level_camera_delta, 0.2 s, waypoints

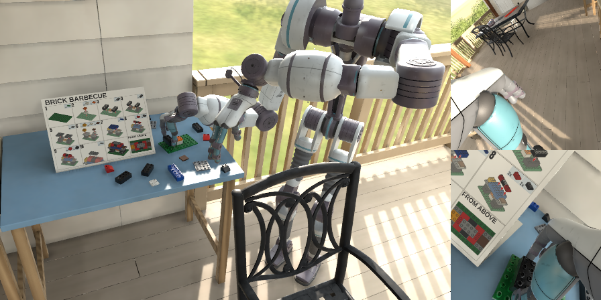R -194 974 1529, 0 100 1, -60 -1 80, 37, tips 21 19 153, 21 97 154, 9 56 78. L 47 678 1040, 0 100 0, 54 0 84, 119, tips 21 13 152, 30 -130 154, 6 -130 154. Base. Camera 1803, 4 56 83, 100 -7 0

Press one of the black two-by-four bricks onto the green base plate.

R500520500500500500485t501525495i504474495m500500500 L500499501500500500500 B500500500
